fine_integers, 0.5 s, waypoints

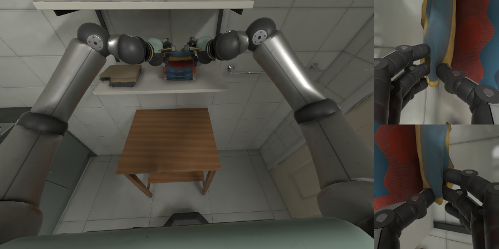R 747 -65 1293, 85 37 -38, 40 2 92, 1, tips 0 -10 143, 23 17 146, 0 9 148, -23 17 146. L 742 55 1293, 86 -37 -36, -39 -1 -92, 1, tips 0 8 144, 23 -16 146, 0 -11 149, -23 -16 146. Base. Head -3 49. Camera 135 -4 1507, 66 -3 -75, -5 -100 0
74733,-6495,129285,13519,17757,13099,98,0,-955,14279,2303,1662,14628,0,912,14823,-2303,1657,14620,74235,5495,129298,-13713,17461,-13336,71,0,765,14352,2303,-1633,14643,0,-1076,14868,-2303,-1619,14635,0,0,0,-522,8493

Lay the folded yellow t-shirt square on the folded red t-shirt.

73161,-6359,127151,14270,18352,12615,0,0,1595,12772,2303,1699,14680,0,-3428,11448,-2303,1715,14673,72568,5687,127158,-14441,18023,-12904,0,0,-2016,12674,2303,-1599,14633,0,3517,11432,-2303,-1628,14631,-2,1,0,-522,8489
